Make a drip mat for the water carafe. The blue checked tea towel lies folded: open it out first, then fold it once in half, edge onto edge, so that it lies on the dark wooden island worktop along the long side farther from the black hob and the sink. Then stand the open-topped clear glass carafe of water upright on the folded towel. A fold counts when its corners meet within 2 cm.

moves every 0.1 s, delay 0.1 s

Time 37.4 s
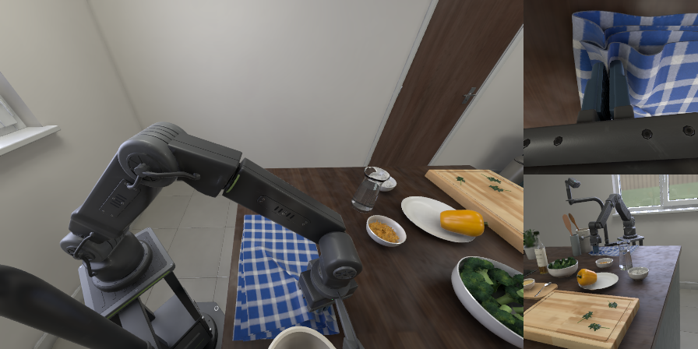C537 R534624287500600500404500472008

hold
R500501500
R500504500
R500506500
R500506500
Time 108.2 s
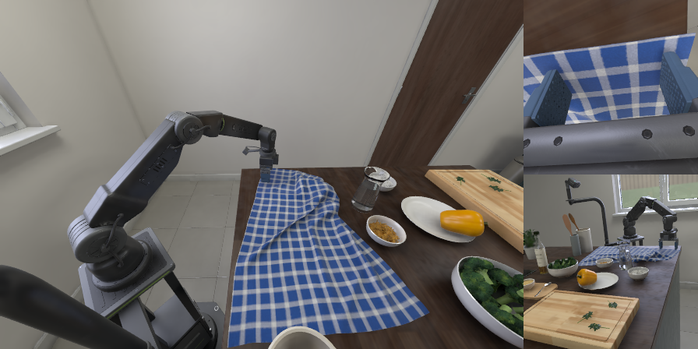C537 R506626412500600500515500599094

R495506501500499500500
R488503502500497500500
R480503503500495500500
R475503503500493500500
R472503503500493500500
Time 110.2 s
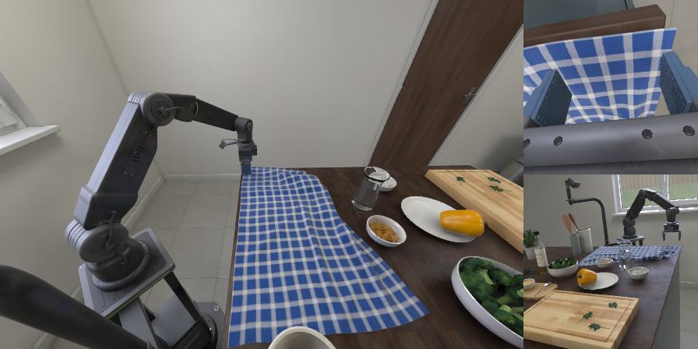C537 R485615414500600500501500600094

R533498507500537500460
R534498508500539499460
R535499508500540499463
R535500508501540500500
R534501509504539502500
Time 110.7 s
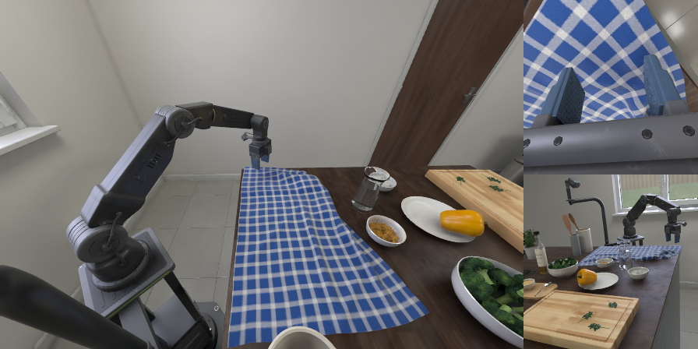C537 R503614418500600500566500576054

R532502510508538503500
R532503510511538503500
R532504511513538503500
R532505511513537503500
R531505510512535503500
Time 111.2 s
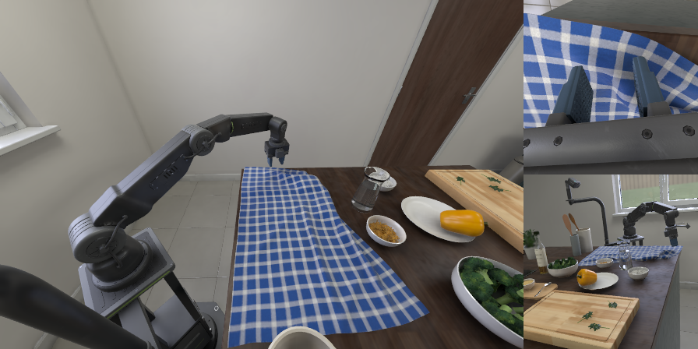C537 R519616424500598519599497516044

R526504509511530502500
R520503507508523502500
R512501504505513501500
R505501501502505500500
hold
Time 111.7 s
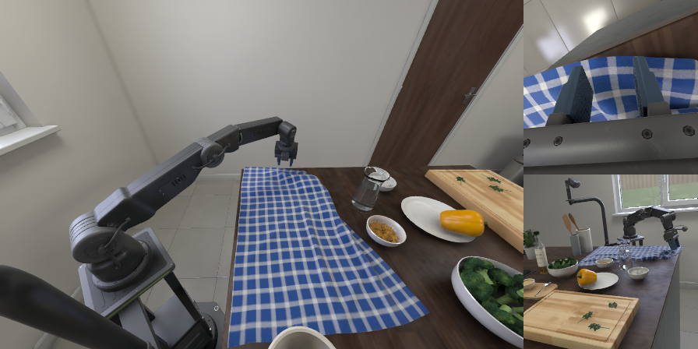C537 R528617427506595530598500481044

hold
hold
R498508499498502500500
R497517498496503501500
R498520499497502501500
R499517499
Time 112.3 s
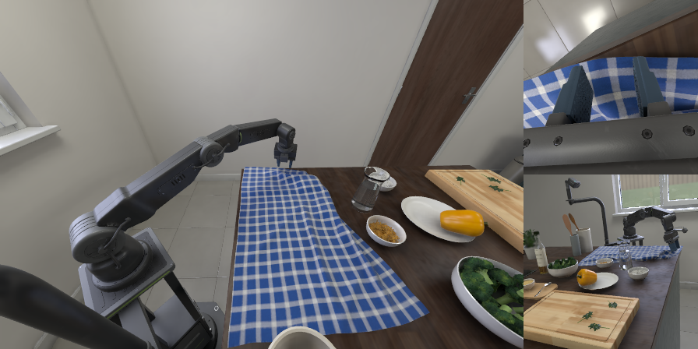C537 R528622426506596527598500479044

R499513499
R500509500
R500505500
hold
hold
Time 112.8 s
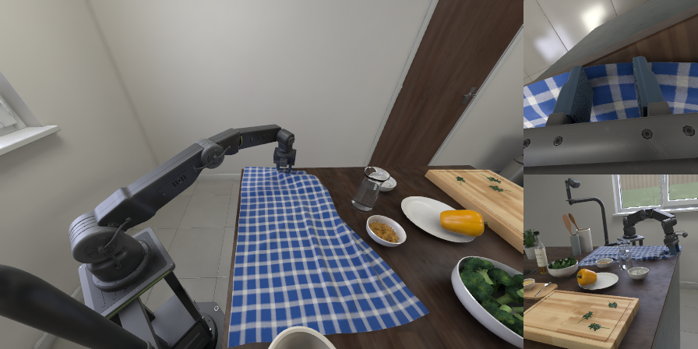C537 R527626426506596527598500478044

R500504500500500500490
R500504500500500500490
R500504500499500500490
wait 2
R500504499500500500490
R500504499500500500490
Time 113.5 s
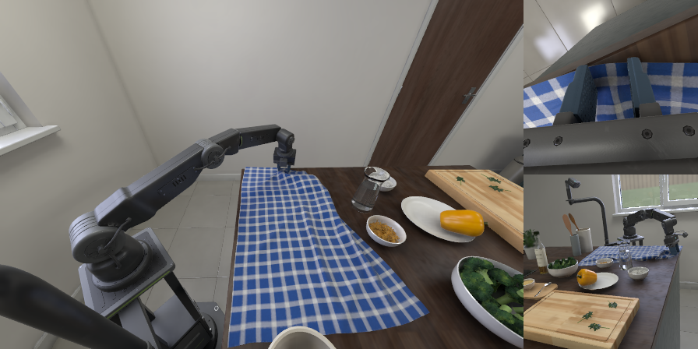C537 R527626426506596527598500478035

R500504499500500500490
R500504500500500500490
R500504500500500500490
R500504500500500500490
R500504499500500500490
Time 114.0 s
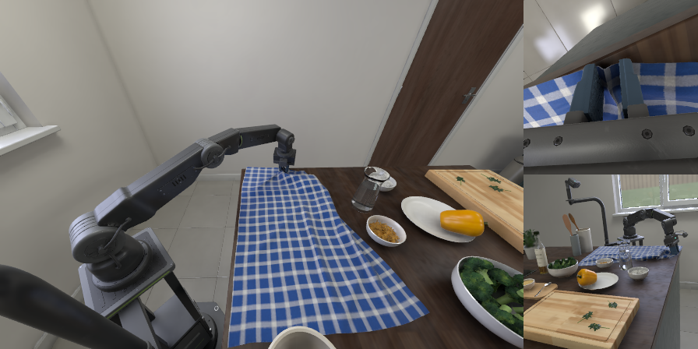C537 R527626426506596527598500478016

R500504499500500500493
R500504500500500501495
hold
hold
hold
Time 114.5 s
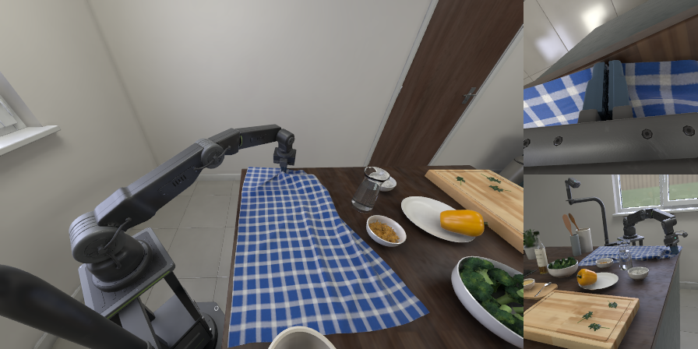C537 R527626426506596527598500478003

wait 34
R500501499
R500496499
R498490499
R495485498
R495490499
hold
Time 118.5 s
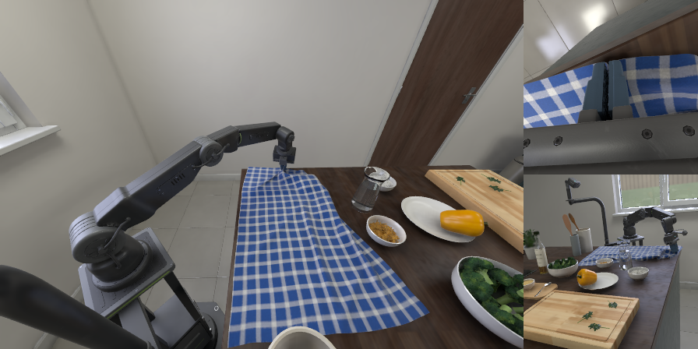C537 R526621426506596527598500478003

R500500500
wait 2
R494493498496500500500
R487486497491499500500
R479480496488498501500
R475480495486498502500
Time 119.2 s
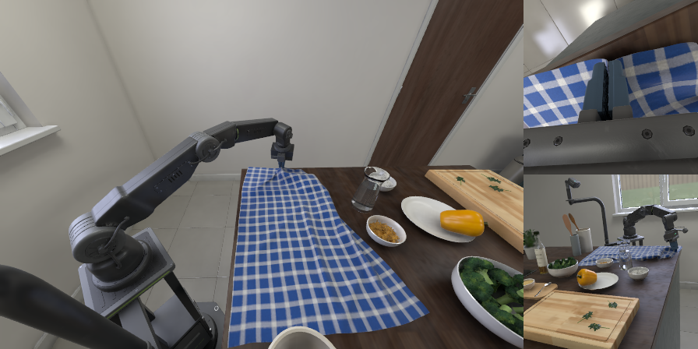C537 R522618425506598519598499479003

R472481494488498502500
R469486494490497501500
R467491494494496501500
R466495495497496501500
R466497495499497502500
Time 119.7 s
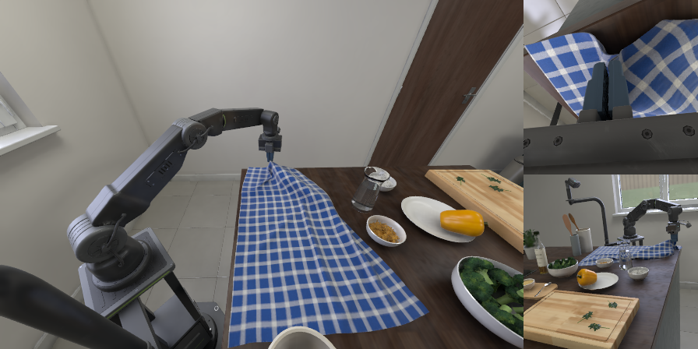C537 R507610421503600503599498485003

R466499495499497502500
R468499495498496501500
R470499495498496501500
R476499496
R483500497500499501500
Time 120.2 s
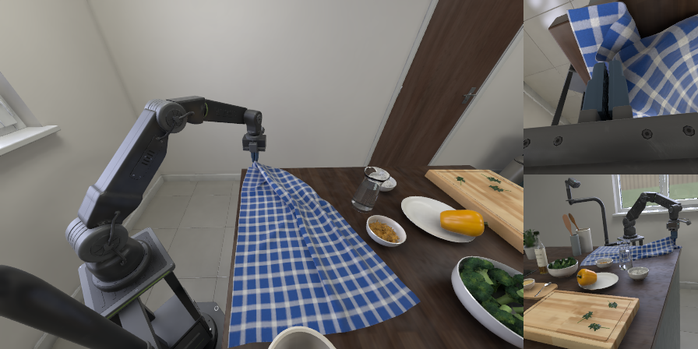C537 R490609419501600500600499491003

R491500498500499501500
hold
hold
hold
hold
R494497496500498500500
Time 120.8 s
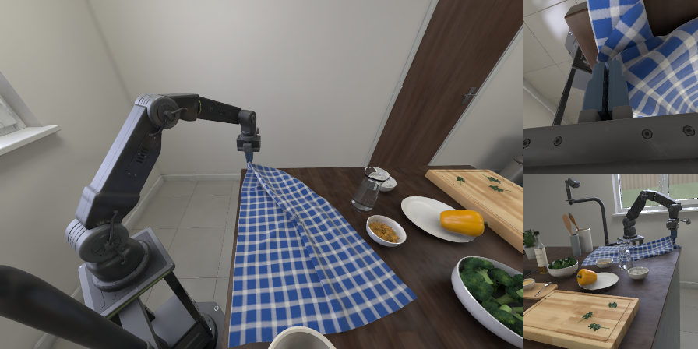C537 R487609418500600500600500492003

R487494491500497500500
R482492487500495500500
R481492485500495500500
R481492485500495500500
R482492486499495500500
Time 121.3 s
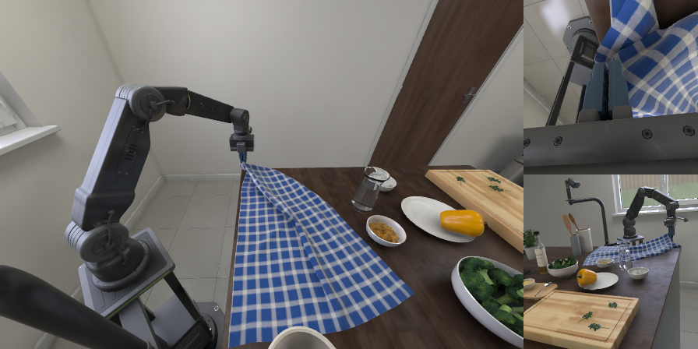C537 R478606411500600500600500499003

R485493488499496500500
R488495491500497500500
hold
R498499499
hold
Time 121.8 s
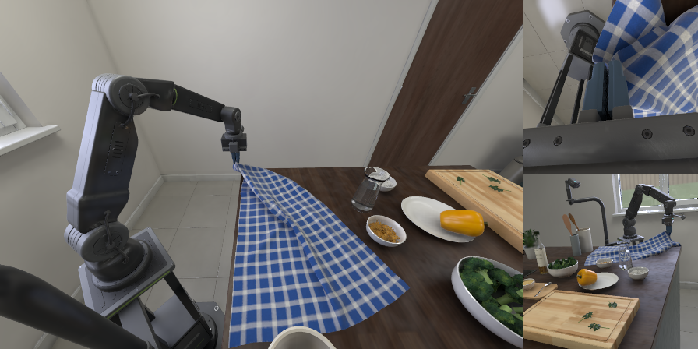C537 R473603408500600500600500504003

hold
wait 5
R500493504
R501485508
R501479511
R502478511
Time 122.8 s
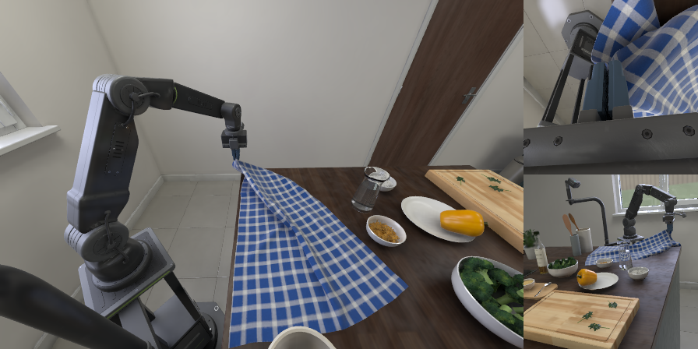C537 R474598410500600500600500504003

R501477512
R501478512
R501482510
R501488507
R500494503
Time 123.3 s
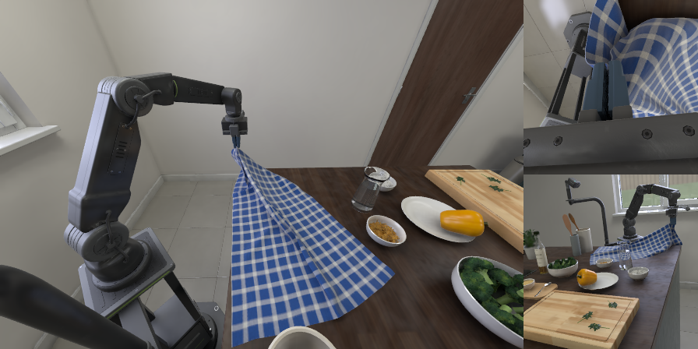C537 R474588416500600500600500504003

R500498501
hold
hold
hold
hold
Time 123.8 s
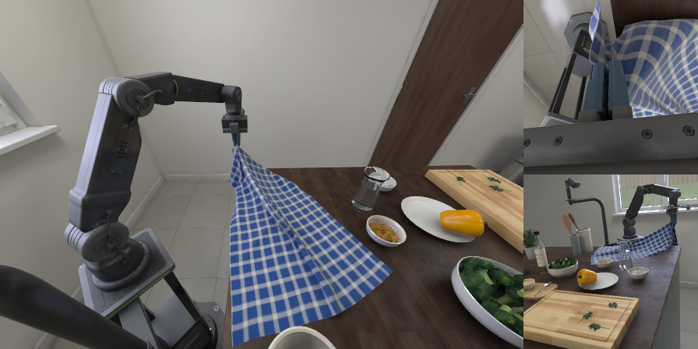C537 R474588416500600500600500504003

hold
hold
hold
hold
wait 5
R508501502
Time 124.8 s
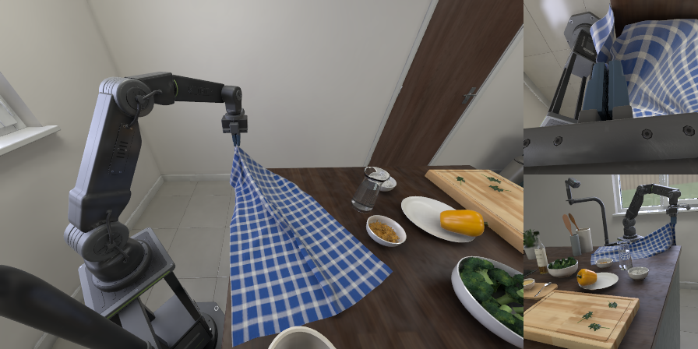C537 R474588416500600500600500504003

R518503504500501500500
R526506505500502500500
R531507506500502500500
R533508506500502500500
R533508506
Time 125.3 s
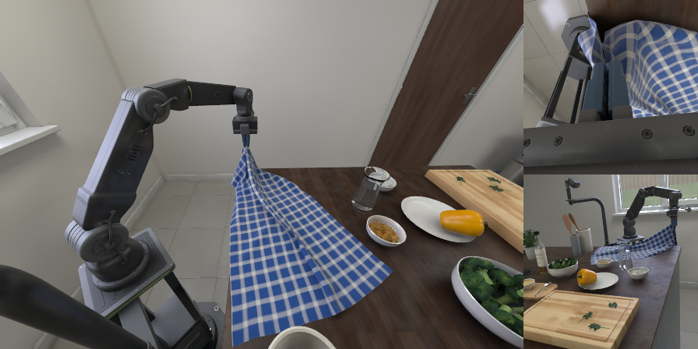C537 R488591419500600500600500501003

R532510506500502500500
R532512506
R532514505502502498500
R532515505504502496500
R531516505505502495500
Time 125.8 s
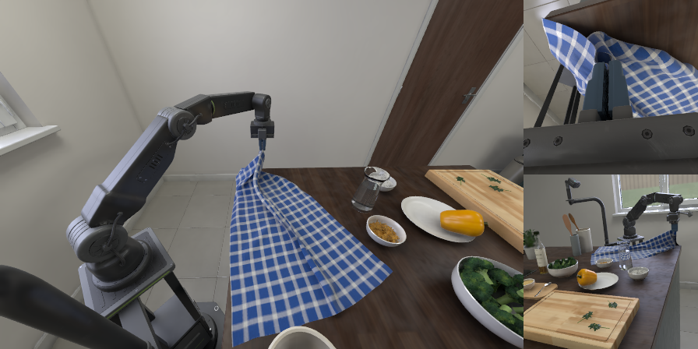C537 R506598422503600503600497497003

R530518505505502495500
R529519504505503495500
R529520504505503495500
R526519504505502495500
R523516503504502495500
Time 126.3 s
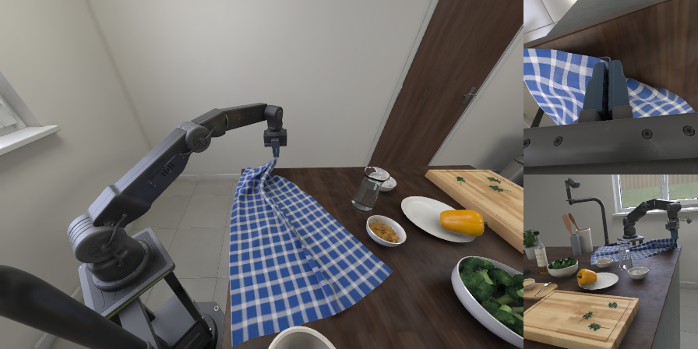C537 R519607424511599511599490493003

R518512502503501496500
R514509501502501498500
R508505501
R502501501501500499500
hold
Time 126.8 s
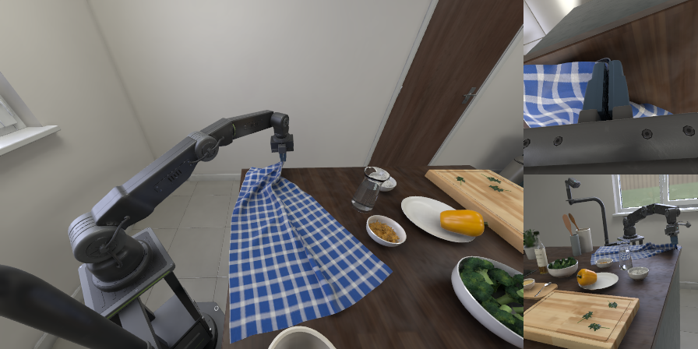C537 R525611425515598514599487491003

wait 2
R500500500
hold
R498500500499500501500
R490498500497500503500
R481496501495499504500
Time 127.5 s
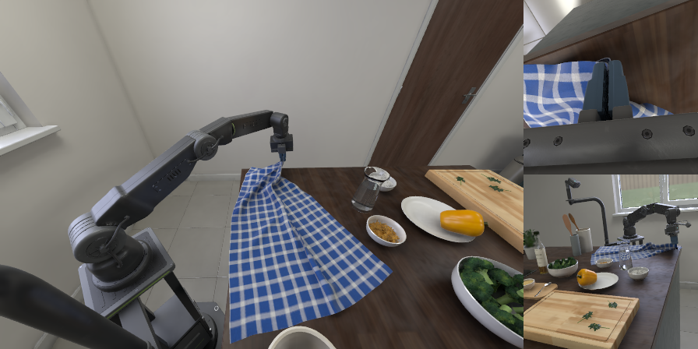C537 R524611425513598513599488491003

R473495501494498506500
R468495500493498507500
R465497500492498508500
R466498500493499507500
R466501501496499504500
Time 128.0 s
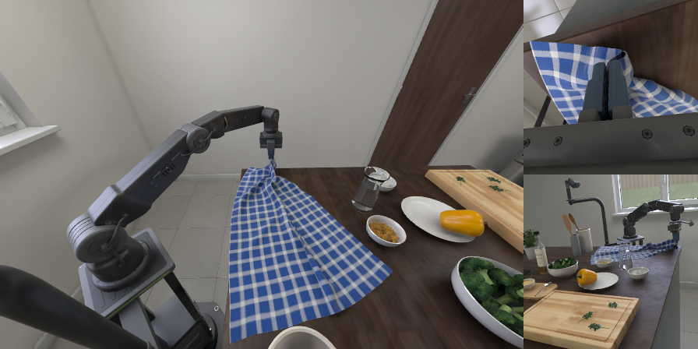C537 R507609425501600501600499495003

R467502501499499501500
R467505500500498501500
R468506499
R470507500500499500500
R473506500500499500500
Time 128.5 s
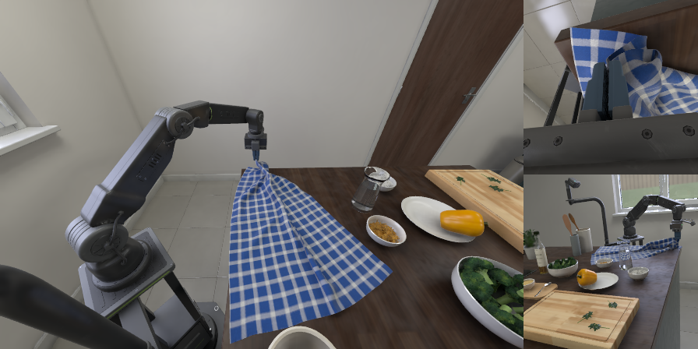C537 R489612425500600500600500498003

R479505500500499500500
R485503500
hold
R498500500
hold
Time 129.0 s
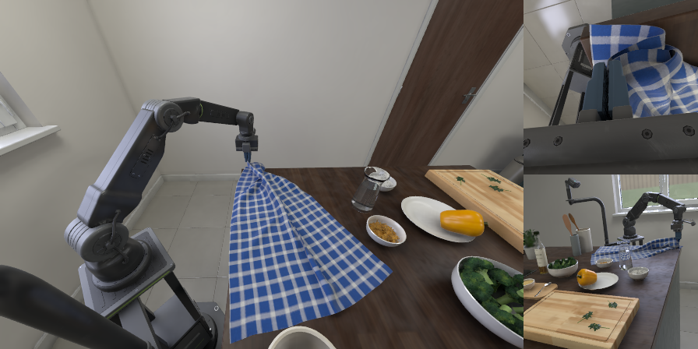C537 R484613425500600500600500498003

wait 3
R504507500
R507514499
R508516499
R507512499500500500540
R504507500500500500540
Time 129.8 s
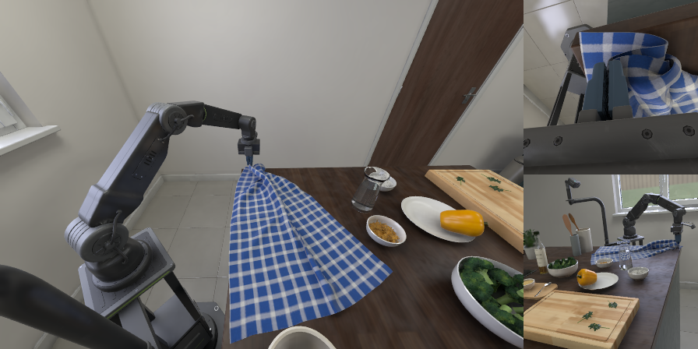C537 R487618425500600500600500498003

R502503500500499500540
R500500500500499500536
R500499499500500500500
hold
R500500500
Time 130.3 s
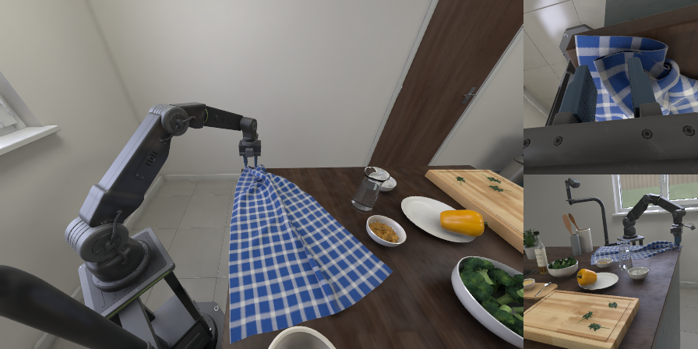C537 R487619424500600500600500499044

hold
R500499500
R500492500
R501485500500499500512
R507481498500494500500
R515481495500487500500
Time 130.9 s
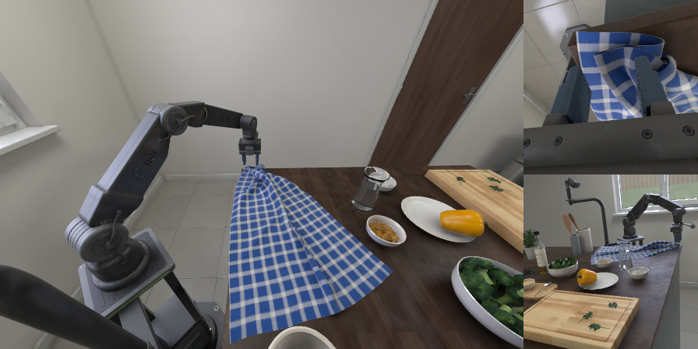C537 R488615424500600500600500500056

R522482492500480500500
R526485490500476500500
R526491489500472500500
R525497489500469500500
R525500489500468500500
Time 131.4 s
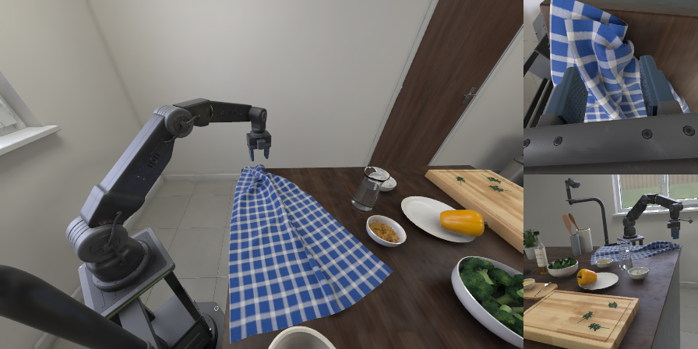C537 R500607420500600500591500540056

R526501488500468500500
R526502488500469500500
R525502489500471500500
R522501491500475500500
R516501493500480500500
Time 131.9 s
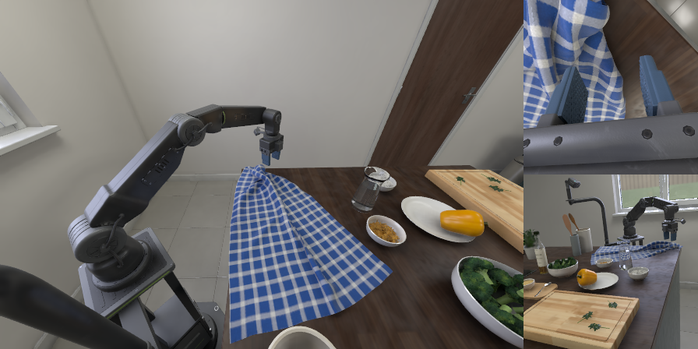C537 R513608414500600500557500582056

R509500496500489499500
hold
hold
R500500500500500500500
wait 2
R499511497500501500494
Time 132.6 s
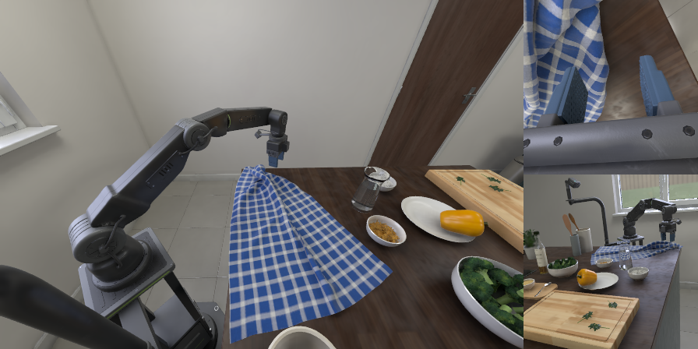C537 R516608413500600500545500589056

R498522495
R497529493
R497531493500501500500
R498529495
R499524497
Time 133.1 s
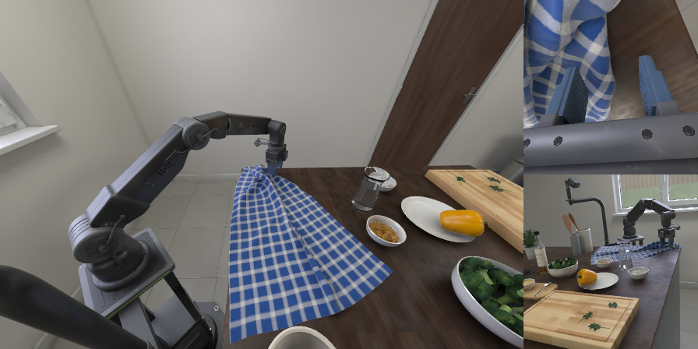C537 R515620410500600500546500589050

R499518498
R500512499
R500506500
hold
hold
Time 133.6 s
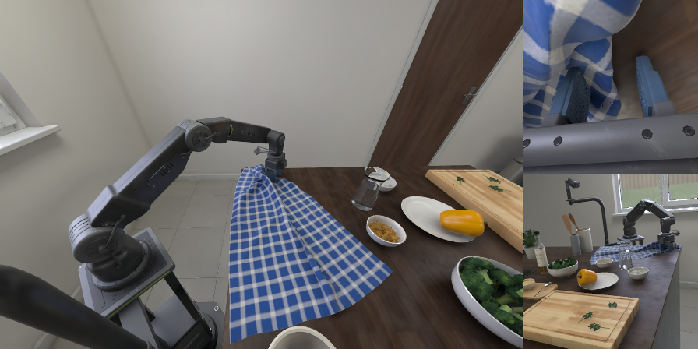C537 R515627409500600500546500589050

R500502500500500500460
R500502500500500500460
R500502500500500500460
hold
R500502501501500500460
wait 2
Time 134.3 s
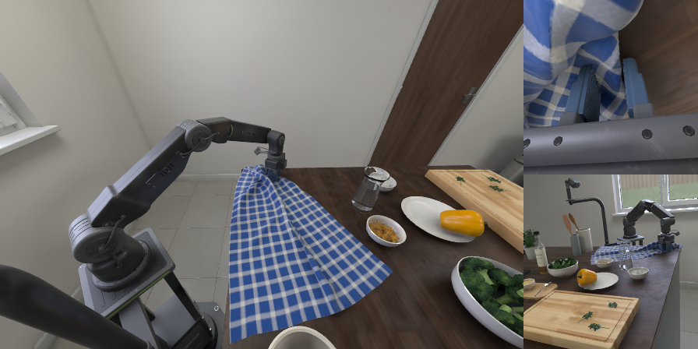C537 R515627409500600500546500589018

hold
hold
hold
R500500500
R500494500
R503487502
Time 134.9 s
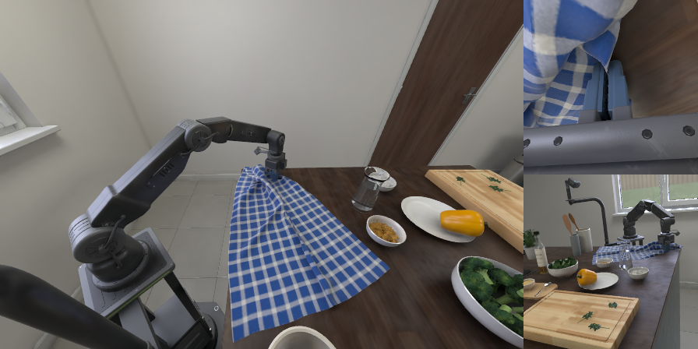C537 R515626409500600500546500589002

R510479505
R511481505
hold
R501498501
hold
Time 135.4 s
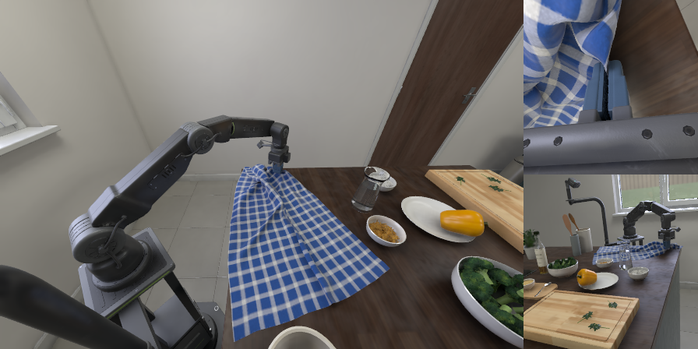C537 R518619411500600500546499589002

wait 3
R507495498501503499500
R514489496502506498500
R521484493503509497500
R524482492503511496500
R525479491504512496500
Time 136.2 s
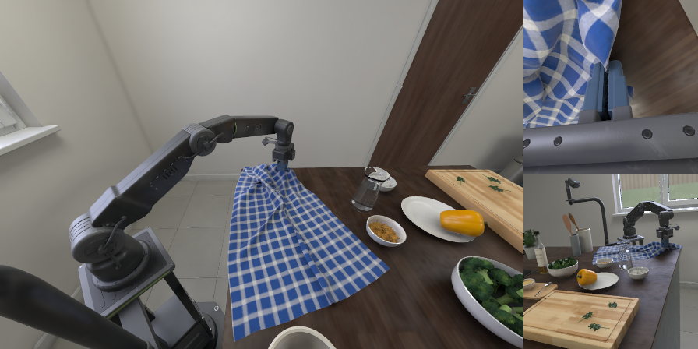C537 R526613409505600504556494582002

R524478491504512496500
R523476491505512495500
R520474492505511495500
R519472492506510494500
R517471492506510493500
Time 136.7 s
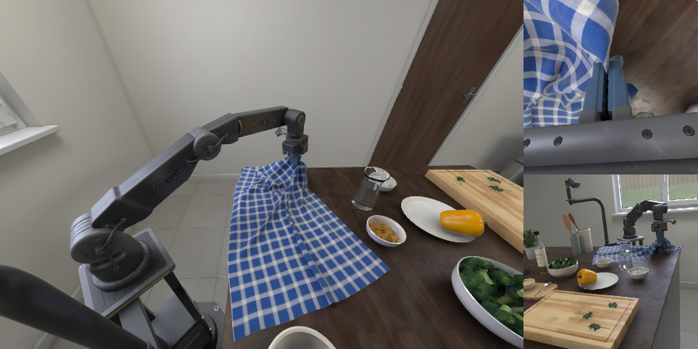C537 R537600404514598511571482568002

R516470492507510493500
R514470492506509494500
R513473493506508494500
R511476493505507495500
R509481494504506496500
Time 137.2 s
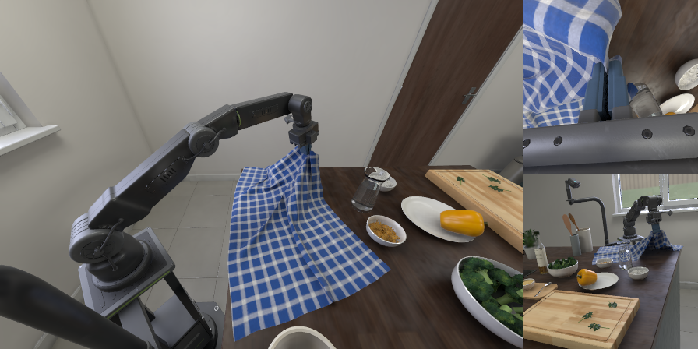C537 R545585400528594519578467553002

R506486497503504497500
R503493499
hold
R500500500
hold
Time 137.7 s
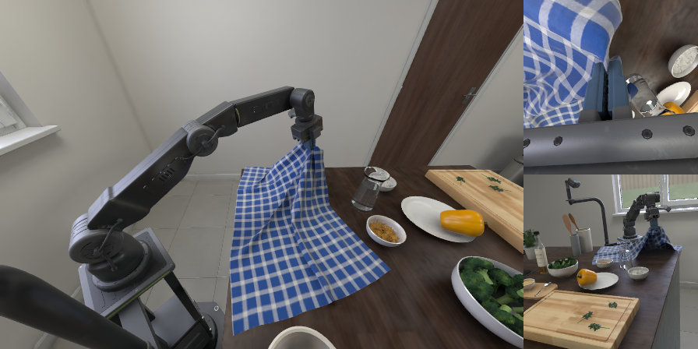C537 R546582399530593520579464550002

hold
hold
hold
hold
hold
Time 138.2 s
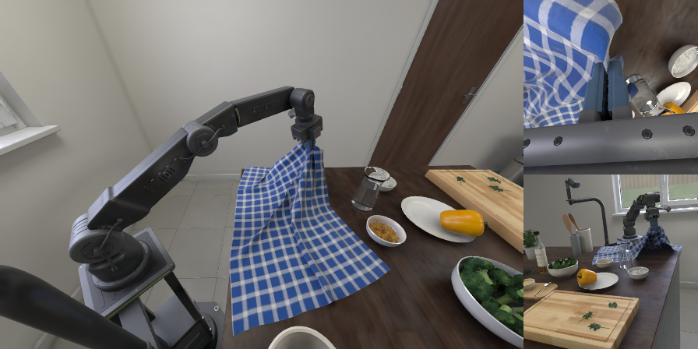C537 R546582399530593520579464550002

hold
hold
hold
hold
hold
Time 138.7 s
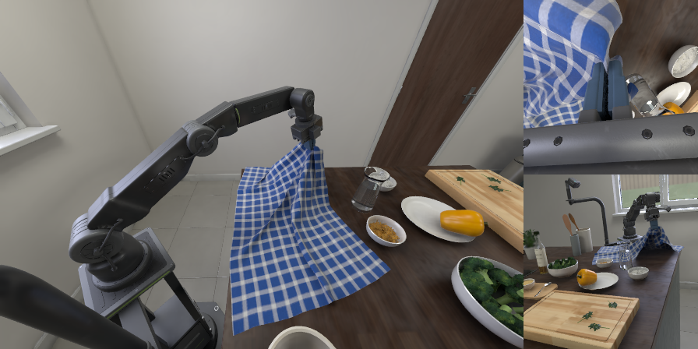C537 R546582399530593520579464550002

hold
hold
R500501500
R497509497498501503500
R493517495496501507500
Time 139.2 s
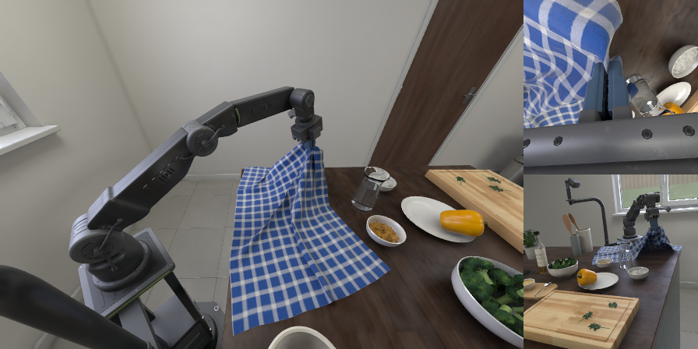C537 R546583399529594519579466550002

R489524492494500510500
R485526489493500510500
R481524486494500510500
R478520485495500509500
R476516483495500508500
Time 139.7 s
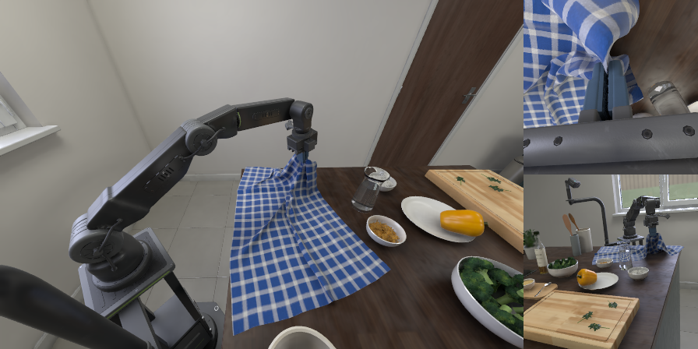C537 R537596393512599509584485553002

R475515483495500507500
R476513484496500506500
R477512485496500506500
R482510487497500505500
R487507491498500504500
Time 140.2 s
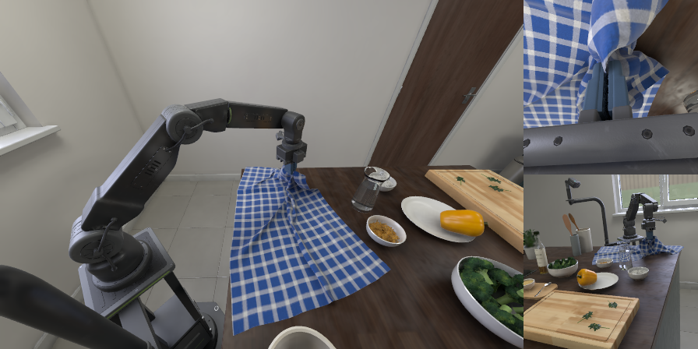C537 R526602385502600501584498554002

R493504495
R497501498
hold
hold
hold
